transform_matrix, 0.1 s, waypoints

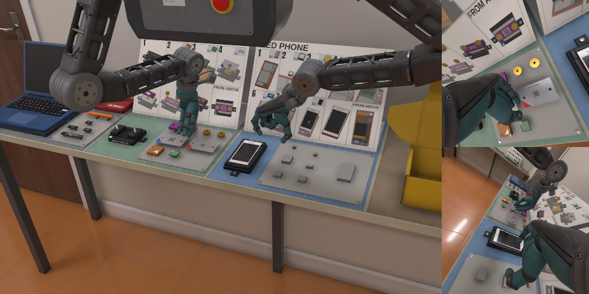R 126 -89 98, 0 0 -100, 29 96 0, 41, tips 15 8 117, 15 85 118, 7 43 74, -10 40 66. L 153 193 54, -64 0 -77, -75 -24 62, 15, tips 15 -32 124, 21 -62 126, 4 -62 125, -12 -63 122. Camera -881 -403 743, 77 36 -54, 38 -92 -7
right matrix: -0.958 0.287 -0.004 0.126 0.287 0.958 -0.004 -0.089 0.003 -0.005 -1.000 0.098; gripper: 0.041; thumb: 0.015 0.008 0.117; index: 0.015 0.085 0.118; middle: 0.007 0.043 0.074; ring: -0.010 0.040 0.066
left matrix: 0.184 -0.749 -0.636 0.153 -0.970 -0.243 0.005 0.193 -0.158 0.616 -0.772 0.054; gripper: 0.015; thumb: 0.015 -0.032 0.124; index: 0.021 -0.062 0.126; middle: 0.004 -0.062 0.125; ring: -0.012 -0.063 0.122

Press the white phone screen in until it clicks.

done
